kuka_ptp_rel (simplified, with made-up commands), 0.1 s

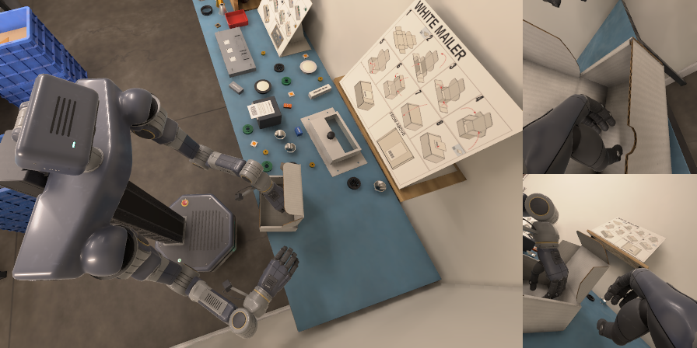R joints 41 23 -12 93 84 -84 -63, 515 -213 954, 44 56 -70, 43 55 71, 31, tips 15 24 124, 21 70 125, 4 70 125, -13 71 121, -28 73 109. L joints -6 26 -23 93 11 -77 -28, 521 4 826, 24 19 -95, -59 80 1, 31, tips 15 -24 124, 21 -70 126, 4 -70 125, -12 -71 122, -27 -73 109. Torso joints 534. Base. Camera 459 -272 1824, -1 38 -93, 100 -3 -2

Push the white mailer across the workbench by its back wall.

R: GRIP(31.5)
L: PTP_REL {A1 -0.84, A2 1.55, A3 0.10, A4 -2.11, A5 -0.93, A6 -0.11, A7 2.21}
L: GRIP(31.4)
